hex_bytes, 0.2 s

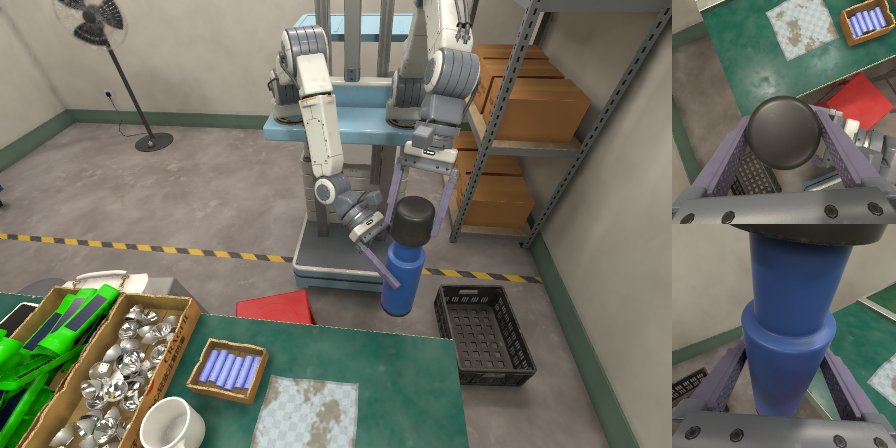R 135 543 403, 63 40 -66, -72 0 -69, 73. L 126 400 404, -18 90 -40, -90 0 43, 73. Camera 1451, -2 70 71, 100 3 0

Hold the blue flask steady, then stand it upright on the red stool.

80080080080080080037B7AC80189A800800800371
